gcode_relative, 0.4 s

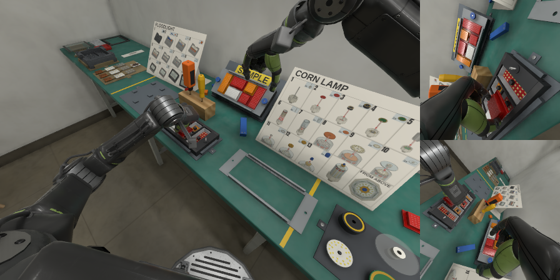R 529 -28 291, 21 -13 -97, 57 82 1, 45, tips 15 6 125, 15 88 126, 6 43 74, -10 40 66, -21 39 59. L 524 214 76, 25 46 -85, -84 54 4, 25, tips 15 -18 124, 15 -72 125, 6 -45 63, -10 -43 56, -22 -41 51. Base. Head 12 48. Camera 100 17 509, 65 14 -75, 21 -98 0

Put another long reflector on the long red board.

T1 G91 G1 X-10.4 Y-96.2 Z-0.7 A-0.8 B-0.5 C-1.0 S44.4
T2 G91 G1 X-0.1 Y-0.4 Z0.2 A0.0 B0.0 C0.0 S10.1
